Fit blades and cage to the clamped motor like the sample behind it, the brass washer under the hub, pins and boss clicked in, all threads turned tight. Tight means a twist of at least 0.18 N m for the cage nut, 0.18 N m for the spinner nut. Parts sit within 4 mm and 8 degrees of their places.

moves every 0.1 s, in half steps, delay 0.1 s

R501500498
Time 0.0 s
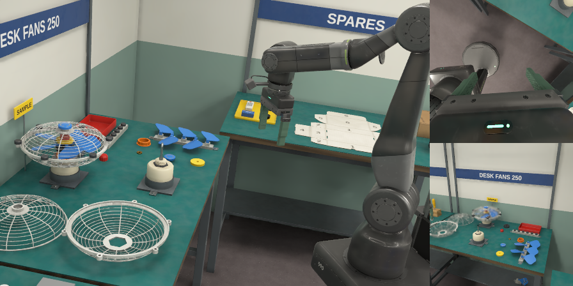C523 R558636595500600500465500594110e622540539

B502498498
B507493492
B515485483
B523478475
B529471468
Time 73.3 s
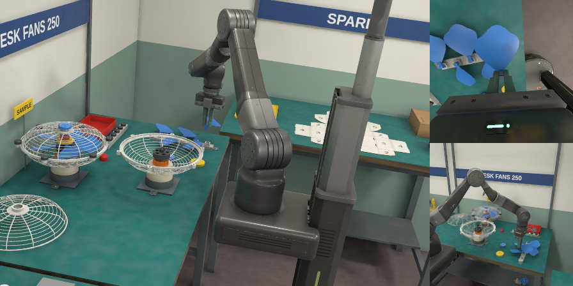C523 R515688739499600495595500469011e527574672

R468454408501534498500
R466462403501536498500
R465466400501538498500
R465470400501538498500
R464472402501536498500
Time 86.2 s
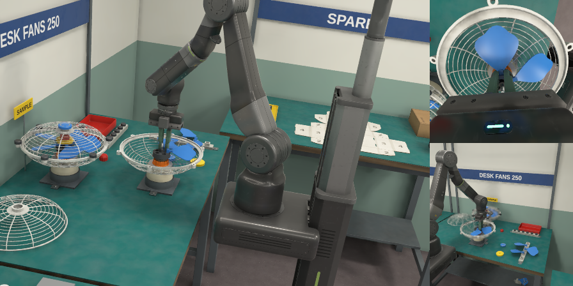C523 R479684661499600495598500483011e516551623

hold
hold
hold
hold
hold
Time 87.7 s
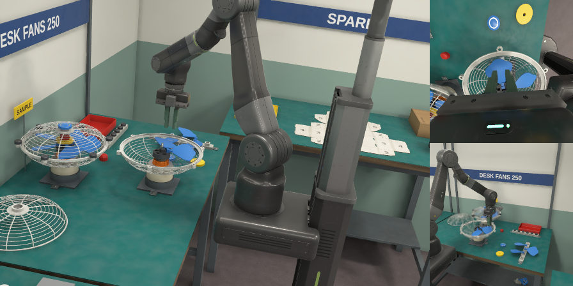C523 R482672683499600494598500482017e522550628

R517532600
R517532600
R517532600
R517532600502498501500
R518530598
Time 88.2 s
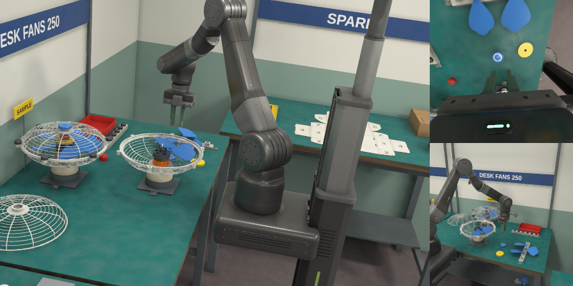C523 R487681711499600494598500483022e517561648

R518530598
R517532600
R517532600
R518534598
R518536594
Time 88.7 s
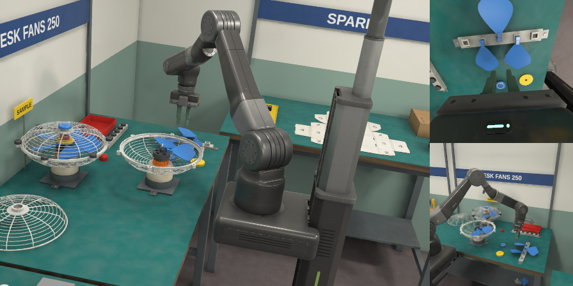C523 R491690738499600494599500483022e515576668

R515538574
R509536549
R505520522
R502504505
hold
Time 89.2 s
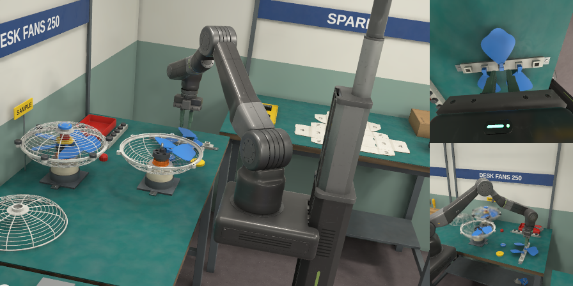C523 R494699753499600494599500483022e515591680

hold
hold
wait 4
R501524494
R500550491
R499552493
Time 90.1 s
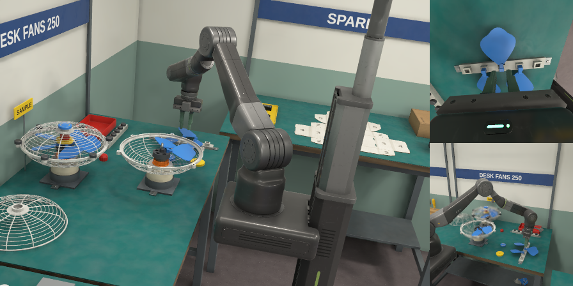C523 R494702752499600494599500483022e515591680

R501538494
R502520496
hold
hold
R501498498500500500478
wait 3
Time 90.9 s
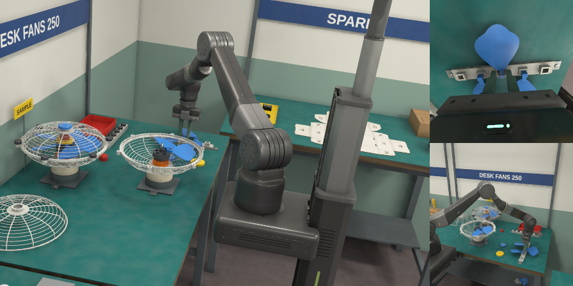C523 R494709752499600494599500483022e513596683

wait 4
R501498498
hold
hold
hold
R501472498500498500500
R502446496500496500500
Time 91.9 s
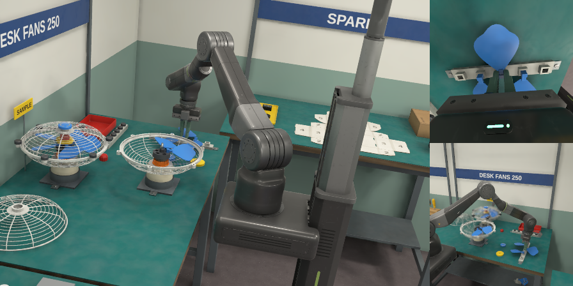C523 R494709752499600494599500483011e513596683

R497422483502490501500
R494412463502482501500
R489414441502476501500
R485426423502472501500
R482440411502468501500
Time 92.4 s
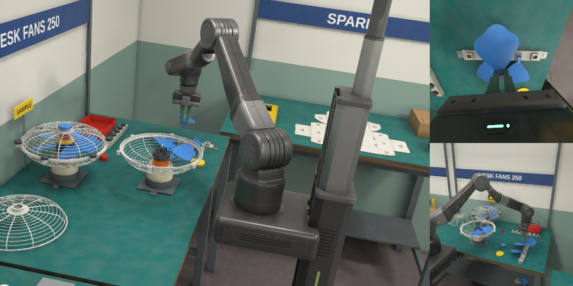C523 R492690745499600495600501496011e516581673

R481452403500464500500
R480462401499464502500
R478466400501464503500
R479468398502464501500
R480472396502464501500
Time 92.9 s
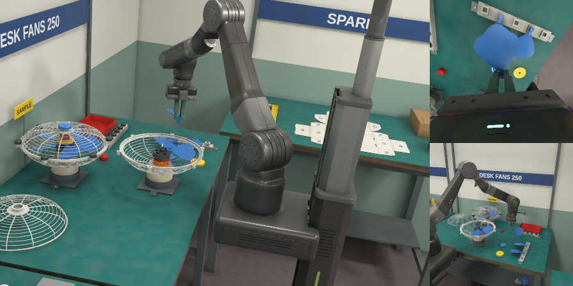C523 R486678720499600497596502528011e517564653

R479478398502464501500
R479480398502462501500
R479484398500462500500
R479486398500464500500
R479490398502464501500
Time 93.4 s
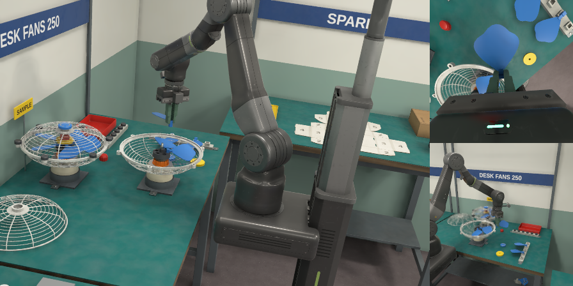C523 R480672692500600498580501560011e519553634

R479494398502464501500
R480498396500464500500
R480502401500464500500
R485510419500470500500
R488516443499480502500
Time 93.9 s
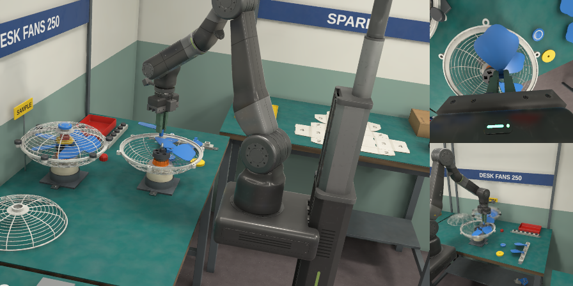C523 R475672665500600500556500583011e522548619

R495514471499490502500
hold
R501500498
hold
hold
hold
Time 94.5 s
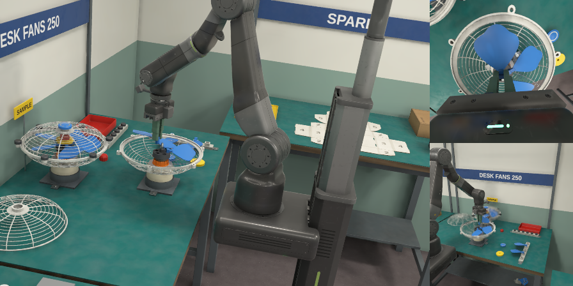C523 R473674657499600500547501588011e521548616

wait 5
R502500501
hold
hold
R501498498
R501502498500498500500
R502522496501488498500
R502542496503480499500
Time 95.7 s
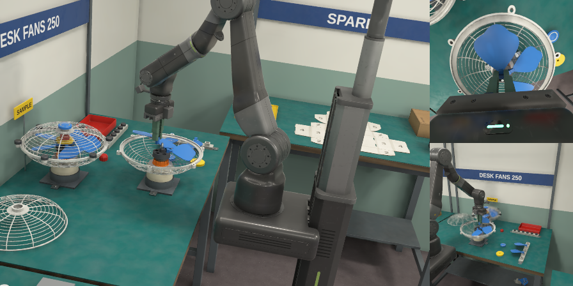C523 R473675657500600500546500589011e520548616

R501546498502484501500
R501536498500494500500
R503520499496500494500
R501504498496500489500
R501498498497500492500
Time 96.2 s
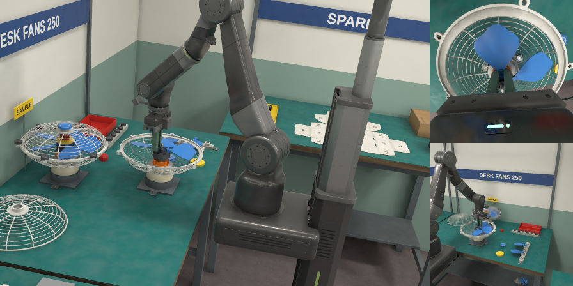C523 R473684657503600499538500593011e513552620

hold
hold
R503498499500500500510
R503498499500500500506
hold
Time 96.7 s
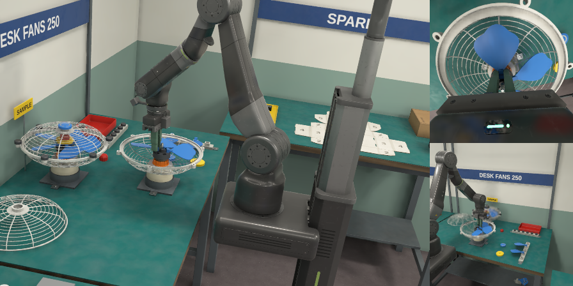C523 R473684657506600498538500593011e512552620

hold
hold
hold
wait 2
R499472502500496500500
R500444509500490500500
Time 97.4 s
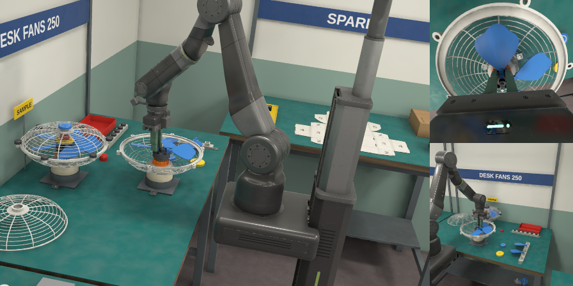C523 R473684657506600498538500593017e512552620

R509432527500480500500
R515438546499472502500
R522458560499466502500
R523480565500464500505
R523494565502464501500
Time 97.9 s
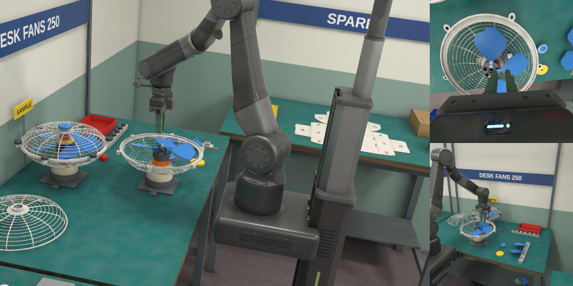C523 R475669666505600499518501598017e521548619

R524502563502462501500
R526510564502462501500
R526514564500464500500
R526516564500464500500
R524518563502462501500
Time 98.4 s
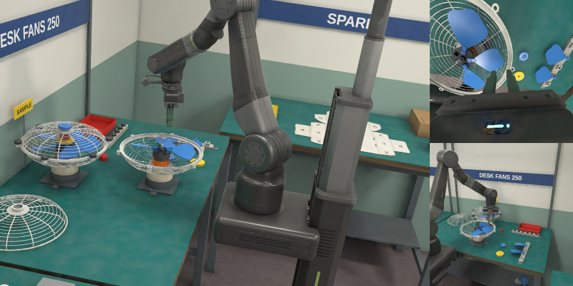C523 R482671684504600500484500599022e521551628

R525520562502462501500
R527520563502464501500
R527524563502464501500
R526524564502464501500
R524526563502462501500
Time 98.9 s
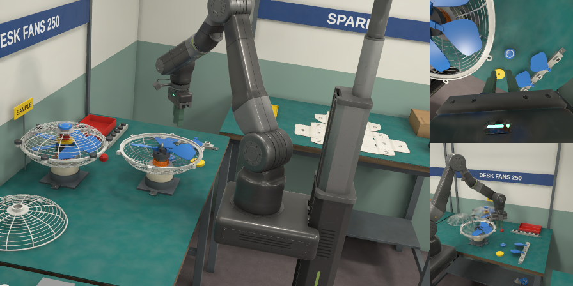C523 R489677702503600502451500587022e519556640

R525526562500462500500
R525526562501464498500
R525528562503464499500
R525528562502462501500
R527528563502462501500
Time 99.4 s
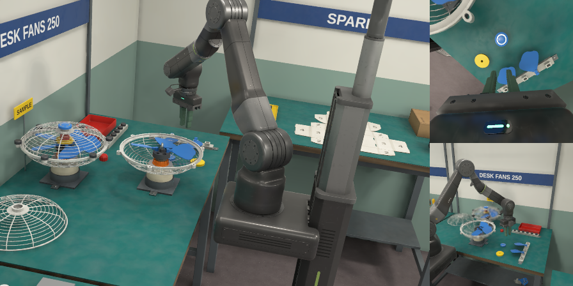C523 R495684720502600503424500565022e518563654

R527530563503464499500
R525532562503464499500
R525532562503464499500
R525530562503464499500
R522526555503466499500
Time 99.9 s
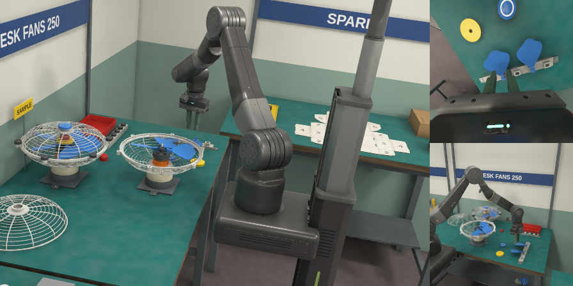C523 R502693737501600505406500535022e519573667

R518522545503472499500
R513512524502484501500
hold
R501498498
hold
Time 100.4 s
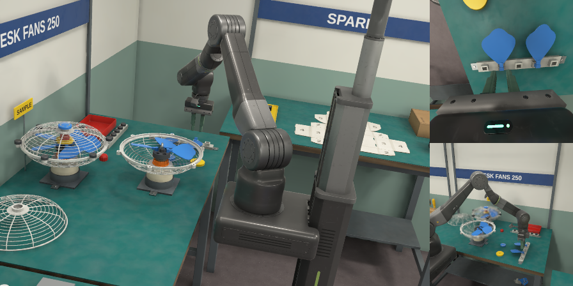C523 R506698747500600506401499515022e521580674

hold
hold
R500524500
R501550503
R500552504
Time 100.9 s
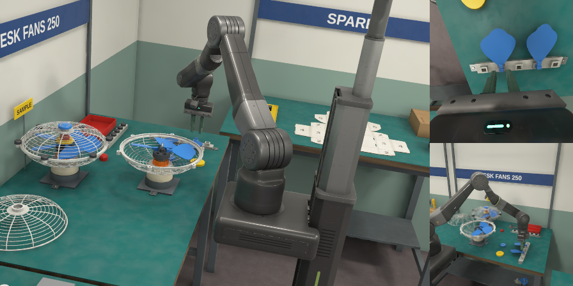C523 R506702747500600506401499516022e520581675

R502538501
R501520498
hold
hold
R501498498500500500478
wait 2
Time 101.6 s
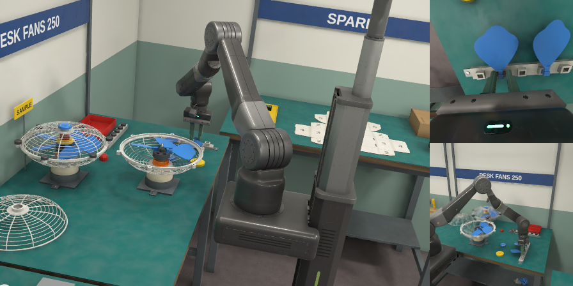C523 R506709748500600506401499516022e519586679

hold
hold
hold
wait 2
R500474496
R498448490500498500500
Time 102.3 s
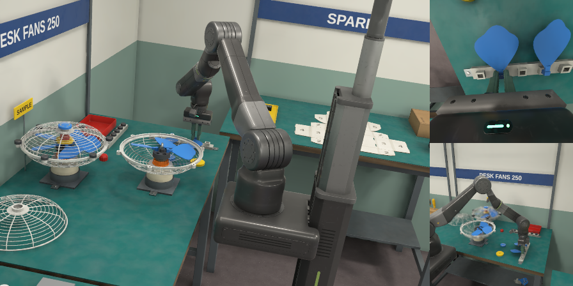C523 R506709748501600506401500516011e519586679

R495422475500494500500
R493412461498490499500
R488414443498488499500
R484424429498486499500
R480432419498482499500
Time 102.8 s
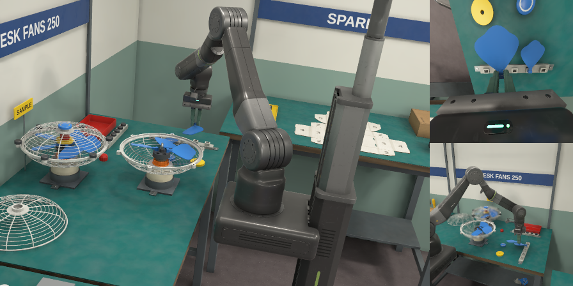C523 R503688738500600506400500508011e521573667

R479440412498482499500
R479448407498482499500
R478454404496482500500
R477456402496480500500
R477460402498480499500
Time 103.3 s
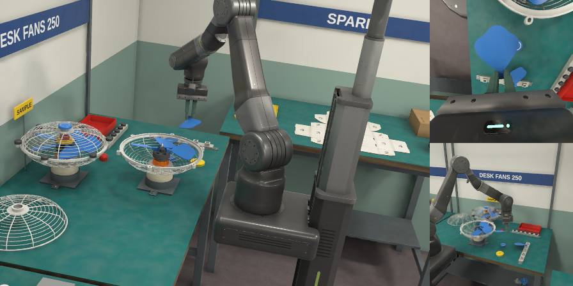C523 R497674714500600504400501491011e523558647

R476462401498480499500
R476466401497480501500
R476468399496480500500
R476472396496480500500
R476476396497480501500
